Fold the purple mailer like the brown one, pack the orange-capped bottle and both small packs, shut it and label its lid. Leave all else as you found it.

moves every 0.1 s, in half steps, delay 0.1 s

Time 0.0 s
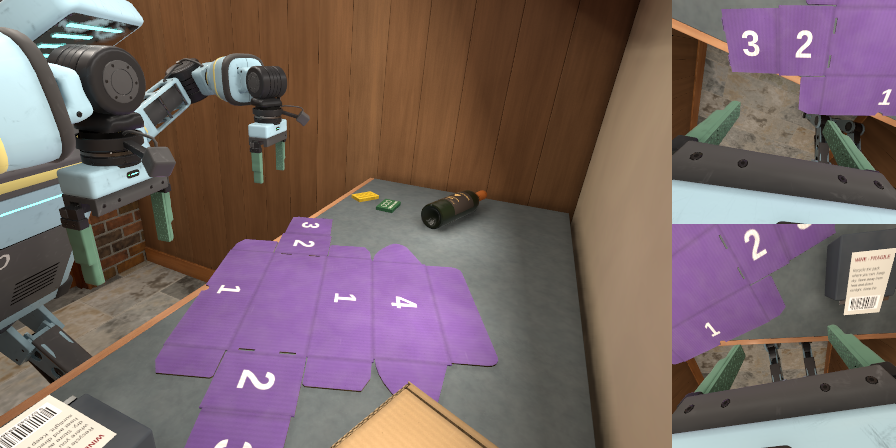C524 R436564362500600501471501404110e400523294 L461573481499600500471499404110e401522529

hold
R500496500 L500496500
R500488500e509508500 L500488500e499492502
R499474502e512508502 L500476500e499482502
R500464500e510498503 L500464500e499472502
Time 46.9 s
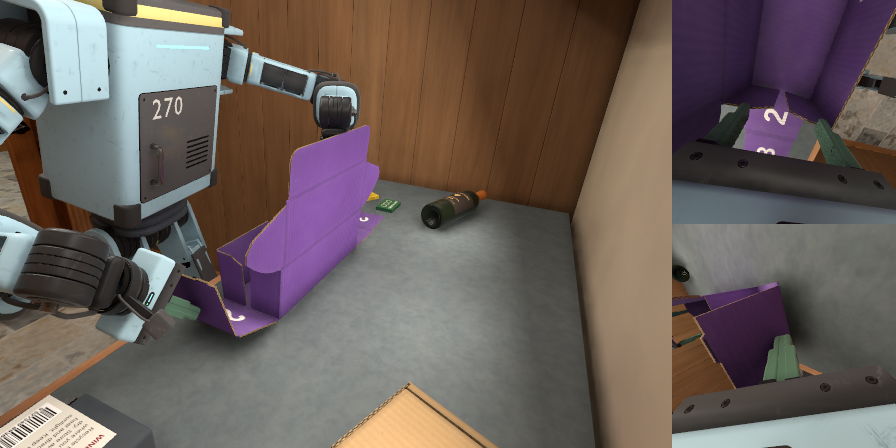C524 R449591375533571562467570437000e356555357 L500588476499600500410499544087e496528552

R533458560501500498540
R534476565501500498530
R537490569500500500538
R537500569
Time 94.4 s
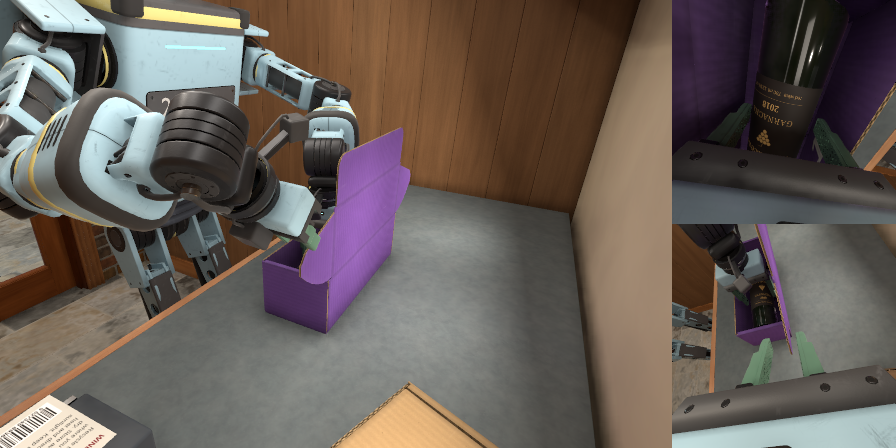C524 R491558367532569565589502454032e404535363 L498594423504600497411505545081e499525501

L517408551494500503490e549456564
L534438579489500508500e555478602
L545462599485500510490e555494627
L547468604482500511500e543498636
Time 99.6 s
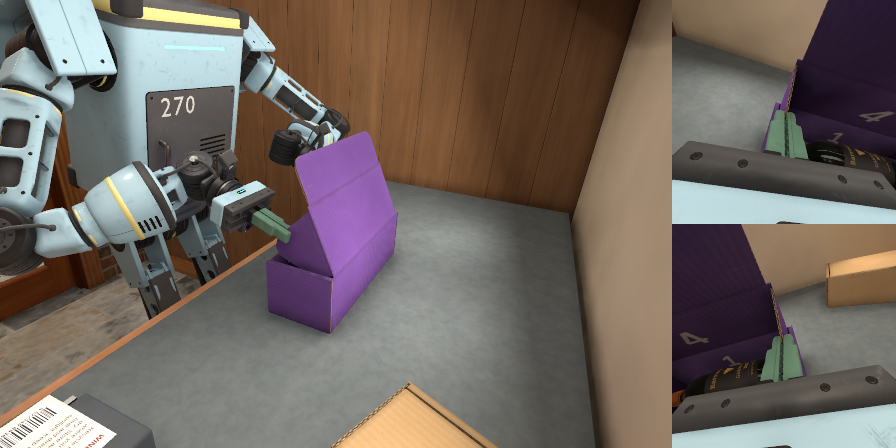C524 R482575398585521452450503413002e368573385 L516577468588522458457497410002e495558562

R491528504487498479500 L497528510489500475500
R496514503
hold
hold
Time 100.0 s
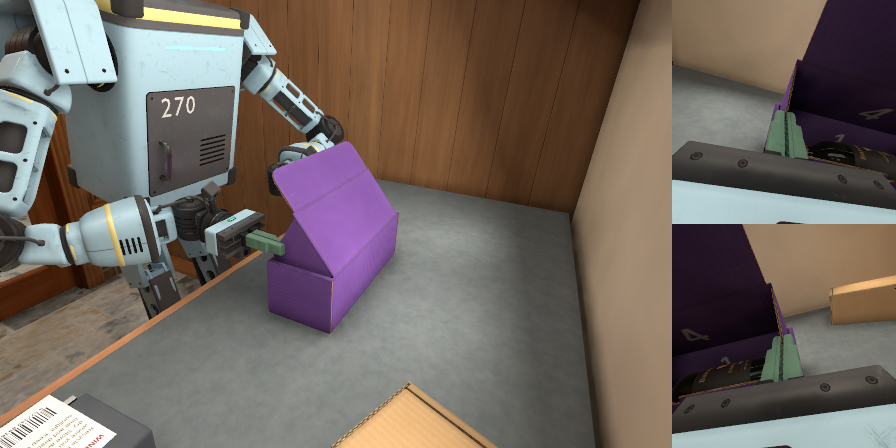C524 R481579398588503452452502412002e364574387 L515581469589505455455498410002e493561563

L503504504499498502516
hold
hold
hold
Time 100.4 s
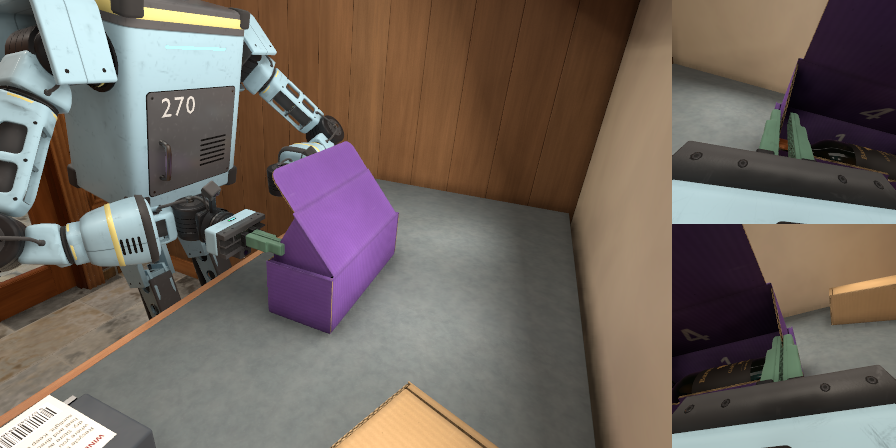C524 R481579398588503452452502412002e364574388 L515581469590505456456498410018e493561563

L501496503503500502507
L490476517518510505500
L486458533532524509513
L502468538548540516500
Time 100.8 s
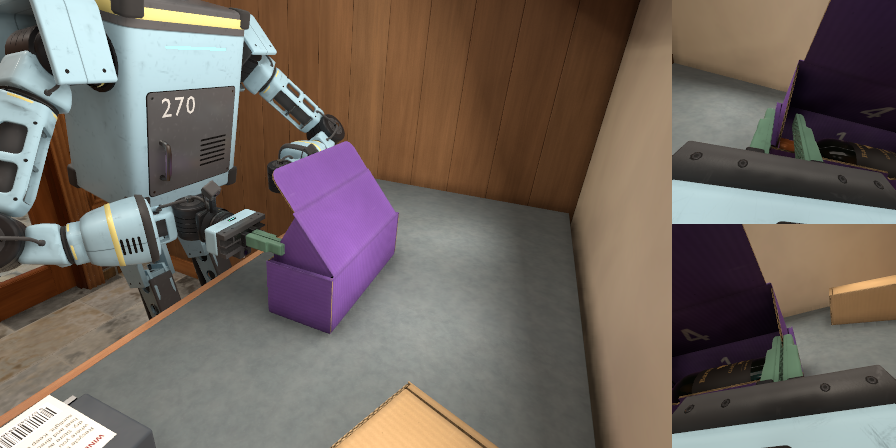C524 R481579398588503452452502412002e364574388 L513578472587511452451504413032e496555570

L524488534558548519513e537374594
L532494532558546519500e527372579
L529496530555542517500e514388561
L526494526550538517513e508402543
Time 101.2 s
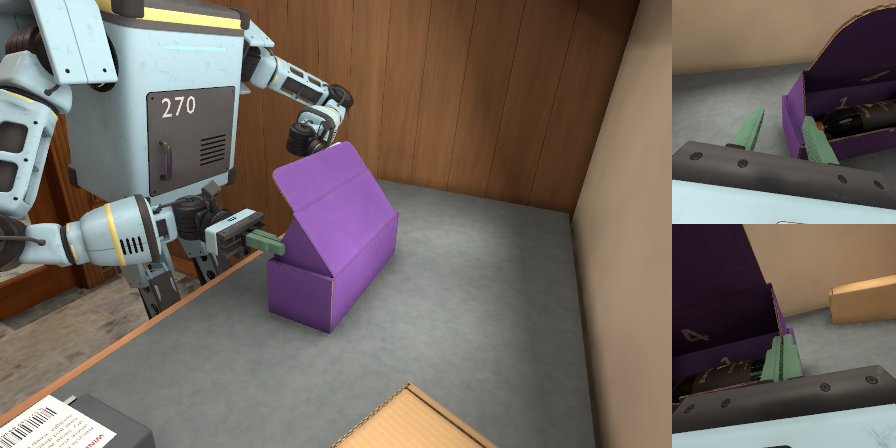C524 R481579398588503452452502412002e364574388 L518575479565544438425526439051e501530587

L521490519546534517500e510416524
L517484514542532515500e512424507
L514484512542532515513
L511472504542532515500
